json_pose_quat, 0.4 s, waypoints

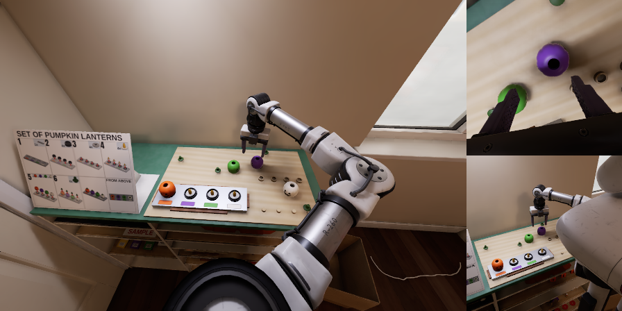R 762 -145 985, 0 -1 -100, -40 -91 1, 74. Base. Camera 253 -8 1449, 73 -7 -68, -9 -100 0
{"arm": {"position": [0.762, -0.145, 0.985], "rotation": [0.004, 0.979, -0.206, -0.001], "gripper": 0.074}, "base": [0.000, 0.000, 0.000]}

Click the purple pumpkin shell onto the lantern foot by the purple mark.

{"arm": {"position": [0.771, -0.171, 0.962], "rotation": [0.007, 0.970, -0.244, 0.001]}}
